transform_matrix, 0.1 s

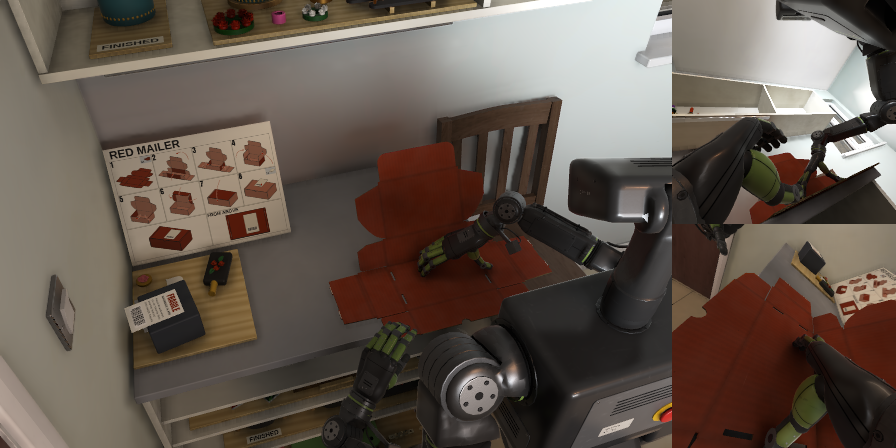R 501 -36 776, 3 1 -100, 19 98 1, 96, tips 15 -37 105, 21 129 107, 4 132 107, -12 131 104, -30 124 85. L 297 178 832, 57 -81 -10, -5 9 -99, 66, tips 15 -6 124, 21 -87 125, 4 -87 125, -13 -88 121, -28 -90 109. Base. Camera -335 487 1794, 72 -19 -66, -29 -96 -3
right matrix: -0.981 0.194 0.031 0.501 0.194 0.981 0.009 -0.036 -0.028 0.014 -0.999 0.776; gripper: 0.096; thumb: 0.015 -0.037 0.105; index: 0.021 0.129 0.107; middle: 0.004 0.132 0.107; ring: -0.012 0.131 0.104; little: -0.030 0.124 0.085
left matrix: -0.820 -0.051 0.570 0.297 -0.572 0.092 -0.815 0.178 -0.011 -0.994 -0.105 0.832; gripper: 0.066; thumb: 0.015 -0.006 0.124; index: 0.021 -0.087 0.125; middle: 0.004 -0.087 0.125; ring: -0.013 -0.088 0.121; little: -0.028 -0.090 0.109
base: 0.000 0.000 0.000

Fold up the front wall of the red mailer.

right matrix: -0.981 0.193 0.004 0.498 0.193 0.980 -0.043 -0.040 -0.013 -0.041 -0.999 0.762; thumb: 0.015 -0.035 0.107; index: 0.022 0.129 0.108; middle: 0.004 0.120 0.114; ring: -0.012 0.130 0.105; little: -0.031 0.125 0.083
left matrix: -0.773 -0.055 0.633 0.308 -0.635 0.080 -0.769 0.155 -0.008 -0.995 -0.096 0.811
